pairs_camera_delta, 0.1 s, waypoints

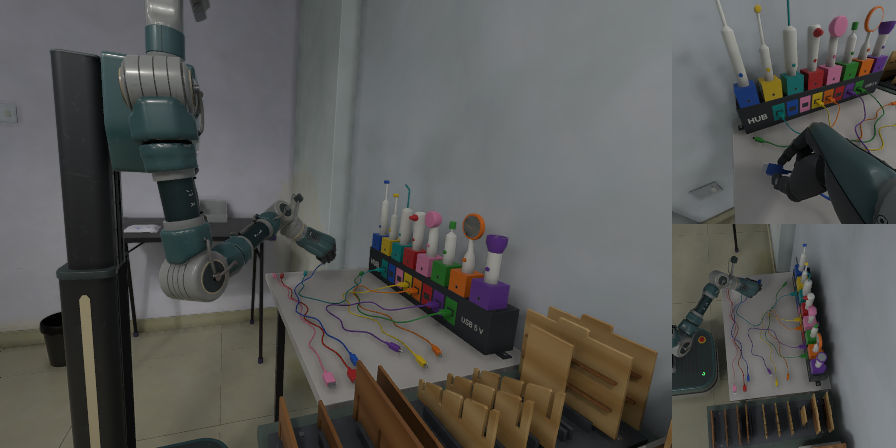R -27 105 1016, 17 65 74, 95 10 -31, 5, tips 15 31 125, 16 58 126, 6 43 68, -10 40 61, -21 39 55. Base. Camera 355, 6 -98 -17

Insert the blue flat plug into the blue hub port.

position x=+9 y=-5 z=+2 rotation rx=-0.3 ry=+5.1 rz=+0.8 grip=-5 thumb thumb_x=+1 thumb_y=+8 thumb_z=-2 index index_x=+1 index_y=-8 index_z=-3 middle middle_x=+0 middle_y=+0 middle_z=+0 ring ring_x=-1 ring_y=+1 ring_z=-1 little little_x=+0 little_y=+1 little_z=-1
